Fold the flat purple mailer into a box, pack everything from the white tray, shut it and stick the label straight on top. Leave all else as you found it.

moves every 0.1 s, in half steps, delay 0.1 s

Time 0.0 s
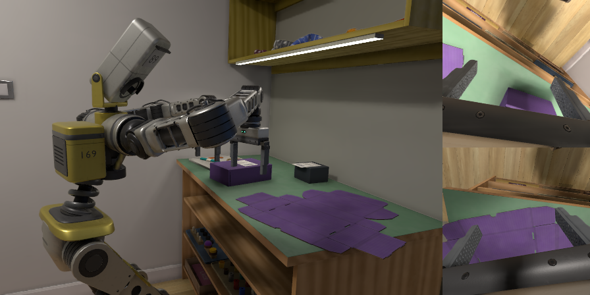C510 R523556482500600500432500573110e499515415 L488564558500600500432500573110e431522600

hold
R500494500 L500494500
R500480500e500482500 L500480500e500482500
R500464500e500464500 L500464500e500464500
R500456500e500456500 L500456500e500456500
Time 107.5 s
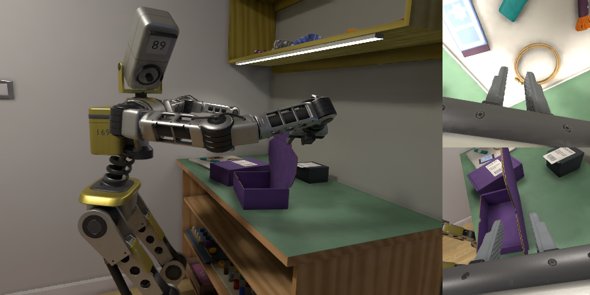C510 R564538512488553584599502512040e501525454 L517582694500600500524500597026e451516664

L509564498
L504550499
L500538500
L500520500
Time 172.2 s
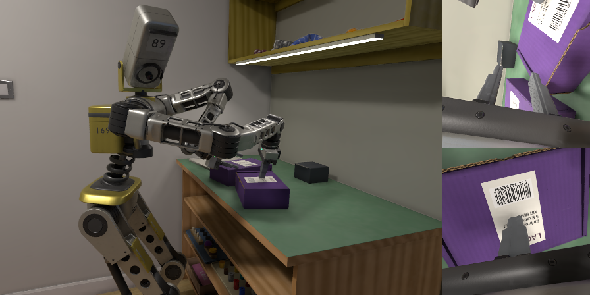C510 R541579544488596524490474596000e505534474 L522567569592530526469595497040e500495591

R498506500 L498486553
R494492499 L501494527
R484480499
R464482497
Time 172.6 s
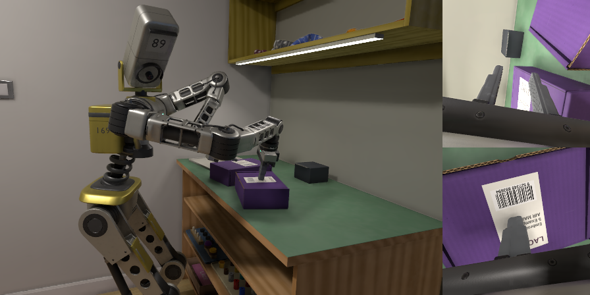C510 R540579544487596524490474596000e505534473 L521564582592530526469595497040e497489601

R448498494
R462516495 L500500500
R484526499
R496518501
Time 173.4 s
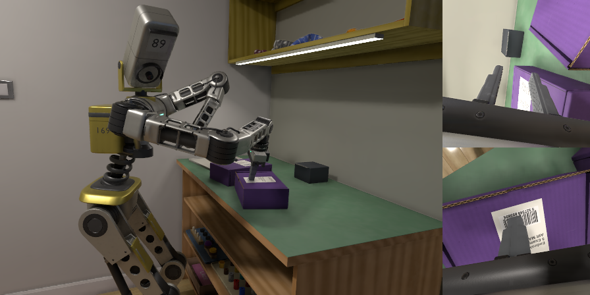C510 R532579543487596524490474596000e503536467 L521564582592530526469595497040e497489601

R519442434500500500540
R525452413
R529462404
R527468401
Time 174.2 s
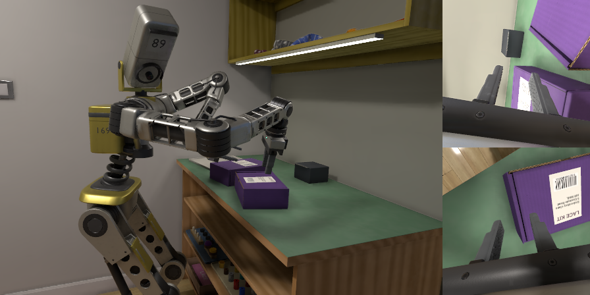C510 R541562510487596525490474596040e498527448 L521563582592530526469595497040e497489601

R503498494
hold
hold
hold
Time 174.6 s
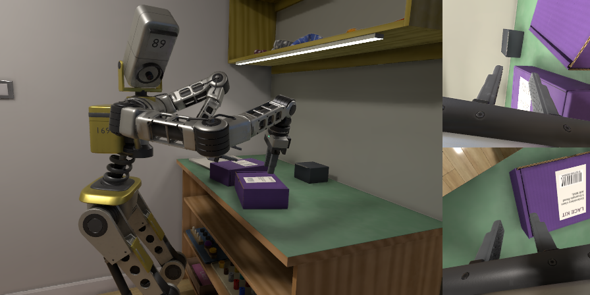C510 R542561507487596525490474596040e497526447 L521563582592530526469595497040e497489601

hold
hold
hold
hold
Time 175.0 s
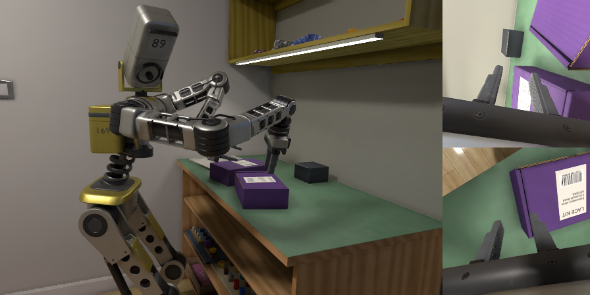C510 R542561507487596524490474596040e497526447 L521564582592530526469595497040e497489601

hold
hold
hold
hold
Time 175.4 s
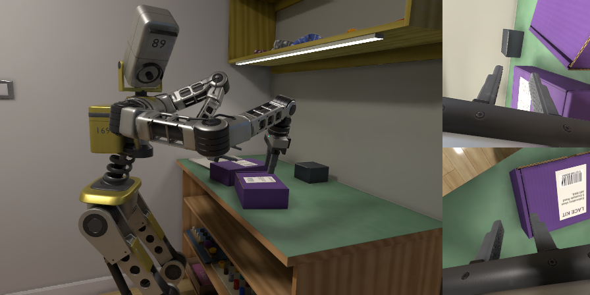C510 R542561507487596524490474596040e497526447 L521564582592530526469595497040e497489601

done
